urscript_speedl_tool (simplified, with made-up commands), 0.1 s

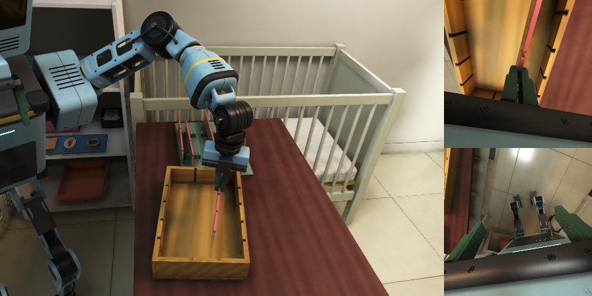R -393 367 534, 0 100 0, -75 0 -66, 110. L 41 617 694, -8 100 -3, 99 7 -8, 4. Base. Camera 772, 4 58 81, 100 -7 0

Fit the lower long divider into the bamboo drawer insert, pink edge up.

right: speedl(in_tool([0.000, 0.000, 0.000, 0.00, 0.00, 0.00]), a=5)
right: rq_move(0)
left: speedl(in_tool([-0.037, 0.000, 0.029, -0.21, -0.01, -0.28]), a=5)
left: rq_move(254)
set_base([0.000, 0.000, 0.00])
